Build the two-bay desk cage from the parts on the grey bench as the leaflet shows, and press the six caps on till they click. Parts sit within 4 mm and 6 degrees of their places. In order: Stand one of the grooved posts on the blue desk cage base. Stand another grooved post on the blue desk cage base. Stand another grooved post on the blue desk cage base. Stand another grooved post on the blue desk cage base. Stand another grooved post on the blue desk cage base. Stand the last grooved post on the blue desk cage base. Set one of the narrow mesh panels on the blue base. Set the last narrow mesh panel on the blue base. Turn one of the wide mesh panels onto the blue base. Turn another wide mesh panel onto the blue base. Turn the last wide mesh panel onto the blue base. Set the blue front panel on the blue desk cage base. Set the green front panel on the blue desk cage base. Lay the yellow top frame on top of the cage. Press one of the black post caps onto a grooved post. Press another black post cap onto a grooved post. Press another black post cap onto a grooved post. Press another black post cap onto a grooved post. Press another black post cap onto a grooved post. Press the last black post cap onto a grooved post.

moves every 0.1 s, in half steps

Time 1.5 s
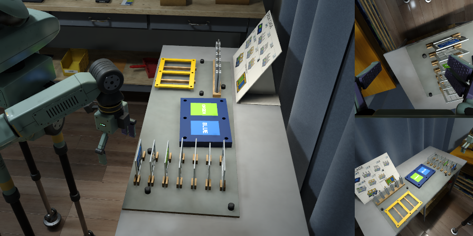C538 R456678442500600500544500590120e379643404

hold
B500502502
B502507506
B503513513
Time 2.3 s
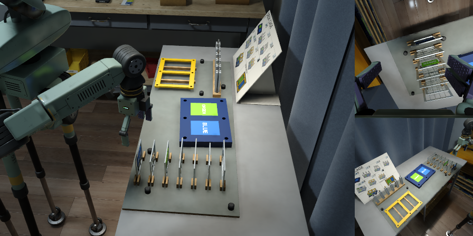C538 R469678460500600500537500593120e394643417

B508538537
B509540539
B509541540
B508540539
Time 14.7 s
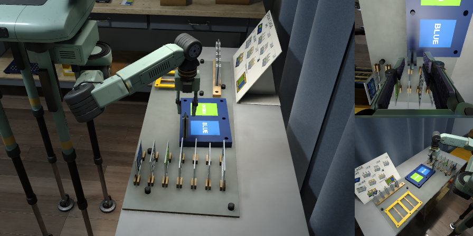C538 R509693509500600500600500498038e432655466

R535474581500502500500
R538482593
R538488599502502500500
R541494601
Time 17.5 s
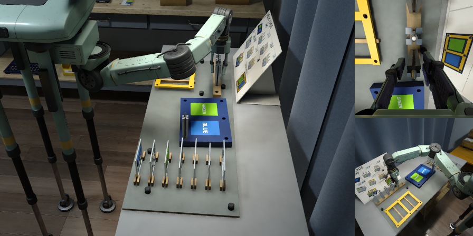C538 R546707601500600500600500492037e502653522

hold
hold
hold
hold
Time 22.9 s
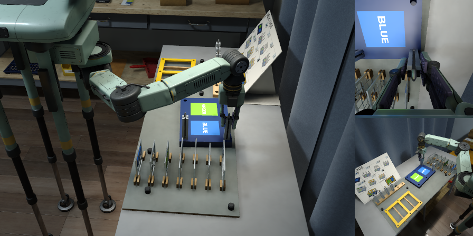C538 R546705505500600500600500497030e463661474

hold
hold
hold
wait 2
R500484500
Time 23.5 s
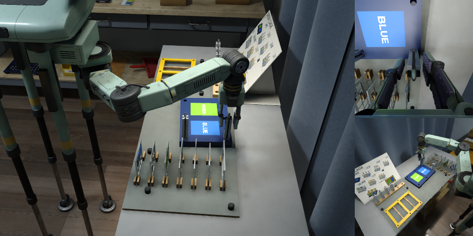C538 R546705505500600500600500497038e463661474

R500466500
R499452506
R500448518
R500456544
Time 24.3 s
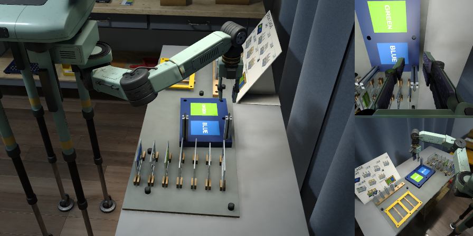C538 R547691529500600500600500496038e471652482

R499500606
R501502606502502500500
R501502608
R501502606
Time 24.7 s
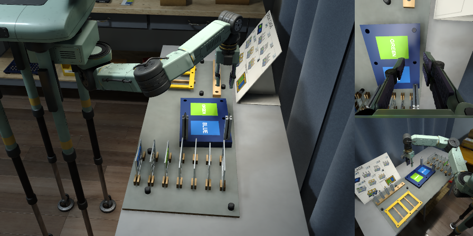C538 R547691553500600500600500495038e481650491

R501500604500502500500
R501500606
R501502608
R501502604502502500500
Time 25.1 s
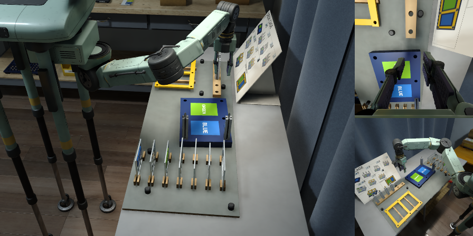C538 R547691576500600500600500494038e491647505

R501502604
R501506608
R501510604
R500514600
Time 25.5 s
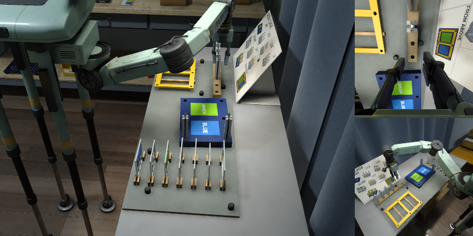C538 R547693600500600500600500493038e500647522

R502520592502502498500
R502528572
R500534548
R500544524
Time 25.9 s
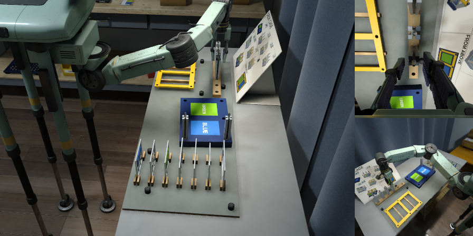C538 R547699614500600500600500492038e505649535

R500546506
R500538498500500500500
R500524498
R500510500
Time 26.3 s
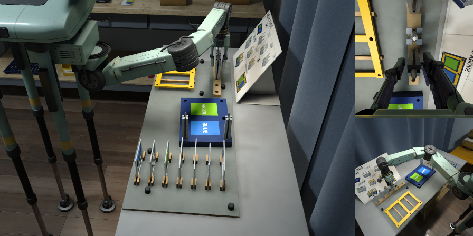C538 R547707614500600500600500492038e506653534

hold
hold
R500502500500500500474
hold
hold
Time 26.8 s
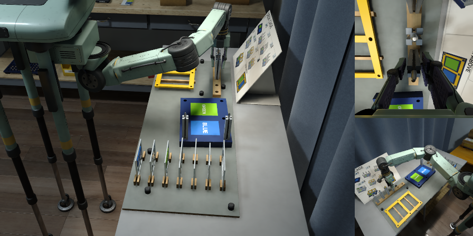C538 R547707614500600500600500492029e506653534

hold
hold
hold
hold
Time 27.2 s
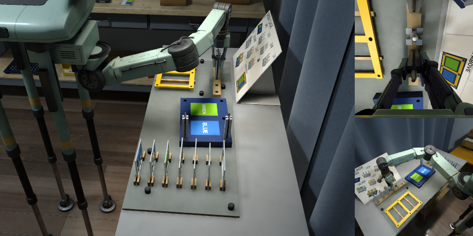C538 R547707614500600500600500492022e506653534

hold
R500486500
R500472500
R500466500
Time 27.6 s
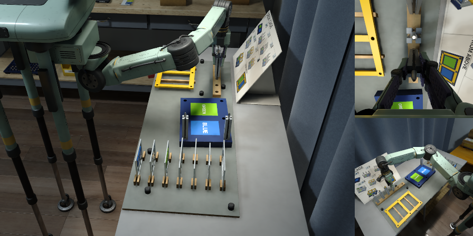C538 R547703614500600500600500492021e505652534

R500468500
R500478500
hold
hold
hold
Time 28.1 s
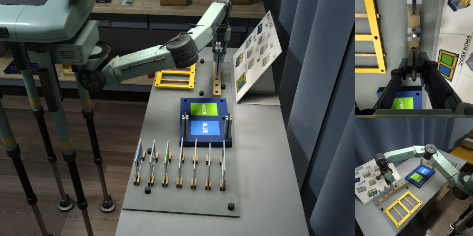C538 R547699614500600500600500492021e505650535

hold
R493494487
R486490471
R474488448
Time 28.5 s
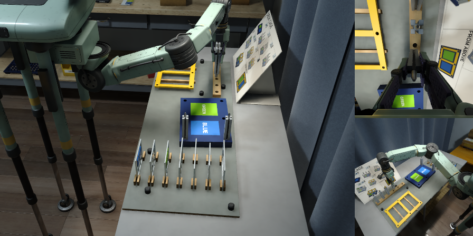C538 R545698610501600500600499492021e504649532

R464488427500498502500
R457490413
R454492405500498502500
R452494402
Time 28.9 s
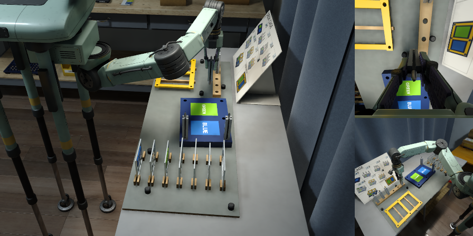C538 R535696590501600501600499493021e496647513

R452496404498498502500
R452496406498498502500
R452496404
R452496402500498502500
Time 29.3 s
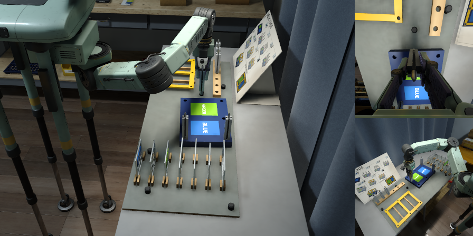C538 R525695569501600501600499494021e482648494

R452498404
R452498404498498504500
R454500405498496504500
R457500413
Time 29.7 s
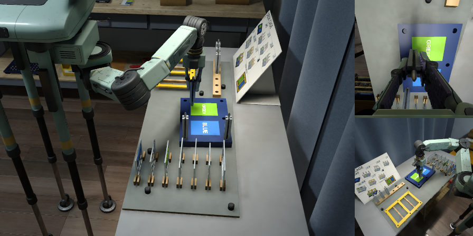C538 R514695549500600501600500497021e465652478

R461502421
R469506440
R478508456
R488510475e471498490
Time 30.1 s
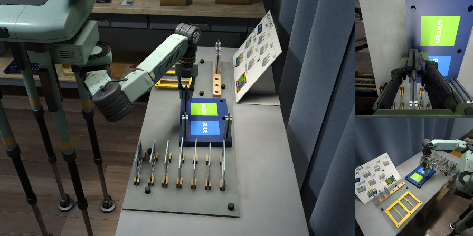C538 R509696537500600501600500497021e452657470

R497512492e482486498
R500508498
hold
hold
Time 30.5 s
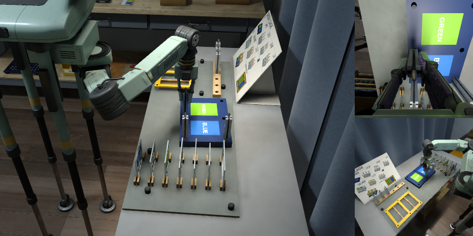C538 R508698536499600500600501497021e450656470

hold
R500500502500498500500
R500502502
R500504500500498498500
R500508500
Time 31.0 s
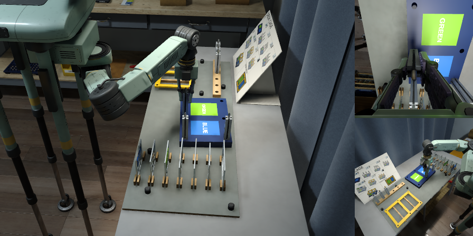C538 R508699536500600500600500498021e450656470

R500510500
R500510500
R500510500
R500510500500500500500
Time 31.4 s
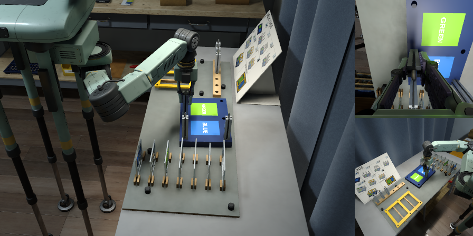C538 R508701536500600500600500498021e450657469

R500510500
R500510500
R500510500
R500510500
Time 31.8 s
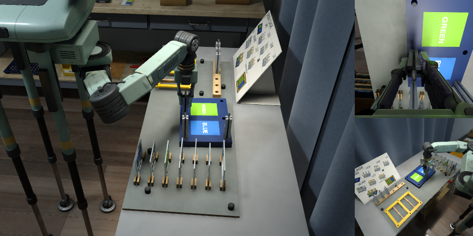C538 R508703536500600500600500498021e450658469

R500510500500500500516
hold
R500502500
hold
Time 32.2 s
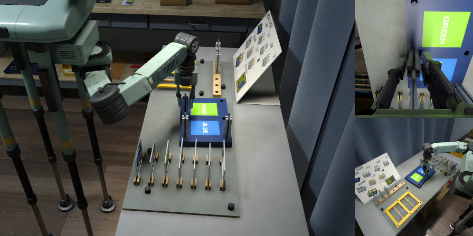C538 R508705536500600500600500498034e450659469

hold
hold
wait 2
R500484500
R500466500
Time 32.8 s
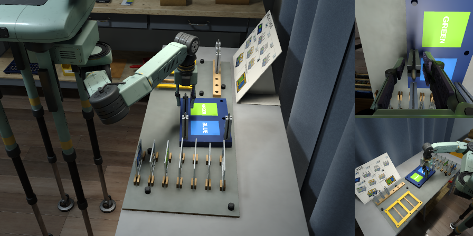C538 R508703536500600500600500498038e450658469

R500454502
R503450508
R513456531
R525464556500502500500
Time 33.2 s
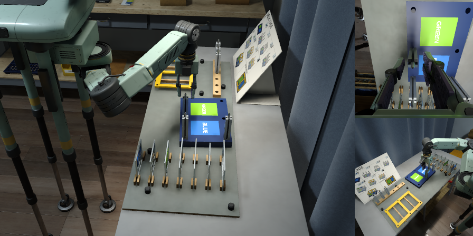C538 R509693539500600500600500498038e452653472

R535474577
R540482591500502500500
R542488597500502500500
R544492599500502500500
